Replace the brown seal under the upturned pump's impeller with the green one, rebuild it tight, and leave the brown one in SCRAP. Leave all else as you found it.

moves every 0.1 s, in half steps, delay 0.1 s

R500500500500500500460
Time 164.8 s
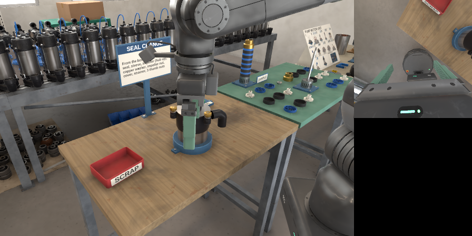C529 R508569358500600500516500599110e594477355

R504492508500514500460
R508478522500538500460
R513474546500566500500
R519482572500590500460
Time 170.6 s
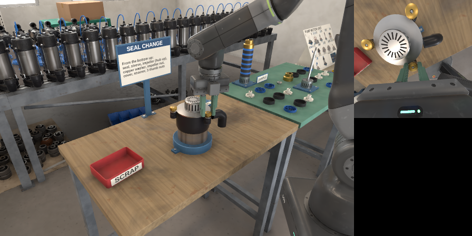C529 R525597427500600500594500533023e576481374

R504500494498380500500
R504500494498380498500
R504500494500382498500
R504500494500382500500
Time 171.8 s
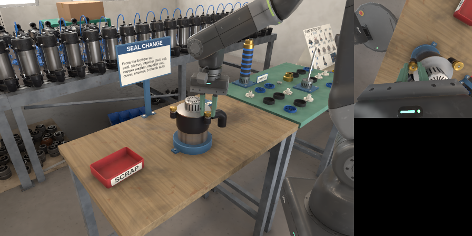C529 R525597426500600500402500518023e576481374

R504500498500388500500
R502500498500430500500
R502500498500474500500
hold
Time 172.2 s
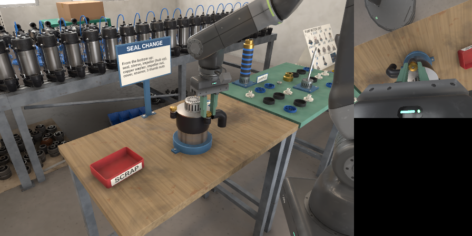C529 R525597426500600500410500456023e576481374

hold
R502500498500498500510
hold
hold
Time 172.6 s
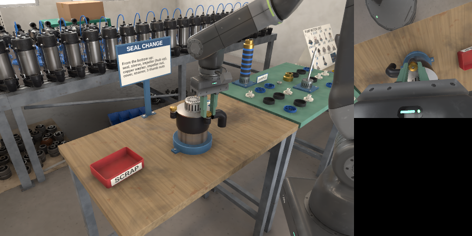C529 R525597426500600500411500455023e576481374

hold
R502498498500508500500
R500498500500550500500
R500498500502592500500
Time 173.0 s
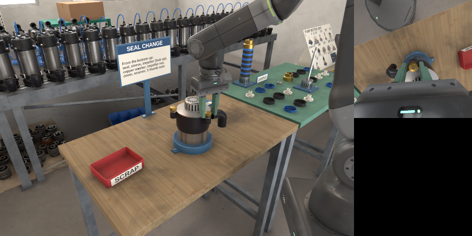C529 R526597426500600499408500461033e576481374

R500500500502614500500
R502500498500618500500
R502498498500618500500
R500498498500618500500
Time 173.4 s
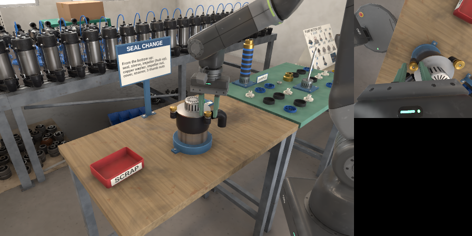C529 R526597426500600500409500542033e576481374

R500498498500618500500
R500500500500618500500
R502500500500618500500
R502500498500618500500
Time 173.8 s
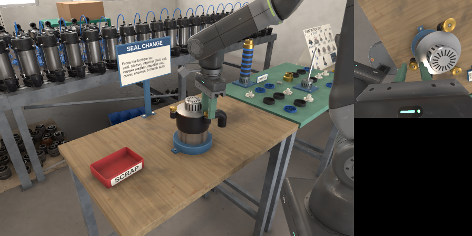C529 R525597426500600500474500596033e576481374

R500498498500618500500
R500498498500616500500
R500500498500616500500
R502500498500618500500
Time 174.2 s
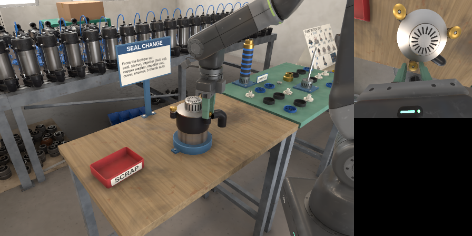C529 R525597426500600500556500583033e576481374

R502498500500618500500
R500498500500618500500
R500498498500618500500
R500500498500618500500
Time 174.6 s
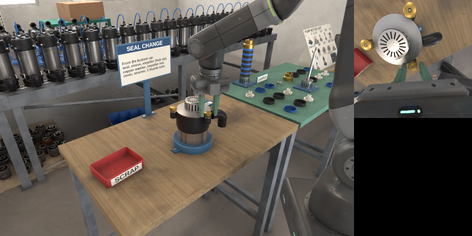C529 R525597426500600500600500510033e576481374

R502500498500618500500
R500500498500618500500
R500498498500618500500
R500498500500618500500
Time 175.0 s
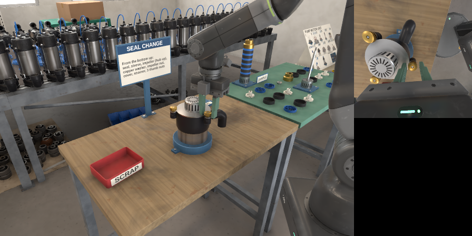C529 R525597426500600500571500430033e576481374

R502498500500618500500
R502500498500610500500
R500500498500570500500
hold
